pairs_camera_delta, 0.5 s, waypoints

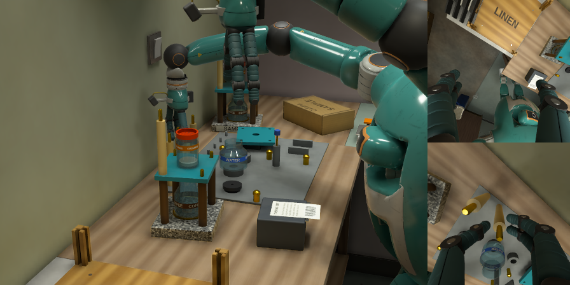R -102 -15 1691, 0 94 34, -38 -32 87, 27, tips 0 -23 145, 12 21 146, -12 21 147. L 37 -96 943, 1 94 34, -16 -34 93, 126, tips 0 75 145, 12 -74 147, -12 -74 147. Base. Camera 703, -1 -94 -34

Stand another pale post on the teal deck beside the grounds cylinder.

R: position x=+0 y=+0 z=+0 grip=-12 thumb thumb_x=+0 thumb_y=+7 thumb_z=+0 index index_x=+0 index_y=-6 index_z=+0 middle middle_x=+0 middle_y=-8 middle_z=+0 | L: position x=+0 y=+0 z=+0 | base forward=+0 left=+0 turn_left=+0.0
